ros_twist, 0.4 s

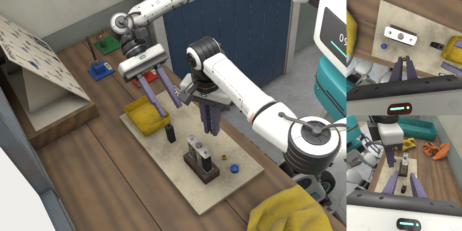R 552 -123 155, -24 75 -62, 95 30 0, 40. L 460 -56 99, -1 0 -100, 71 -70 -1, 13. Camera 635 570 876, -8 -67 -73, -95 27 -14

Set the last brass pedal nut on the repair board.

right_twist: {linear: {x: 0.000, y: 0.000, z: 0.000}, angular: {x: 0.00, y: 0.00, z: 0.00}}
right_gripper: {position: 0.040}
left_twist: {linear: {x: -0.002, y: -0.001, z: -0.146}, angular: {x: 0.00, y: -0.01, z: -1.01}}
left_gripper: {position: 0.000}
